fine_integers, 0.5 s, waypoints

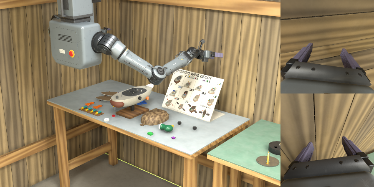R 764 -538 1201, 90 -37 -21, -30 -90 30, 94. L 764 539 1203, 91 37 -20, -28 18 -94, 94. Base. Camera -1668 -2050 1941, 70 63 -34, 67 -74 -1
76404,-53794,120068,21515,-859,16367,9400,76373,53942,120284,-13523,12206,-6500,9400,0,0,0

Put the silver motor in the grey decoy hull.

76436,-53685,120129,18114,7027,11405,9400,76375,53968,120281,-13522,12202,-6493,9400,-2,-2,-2
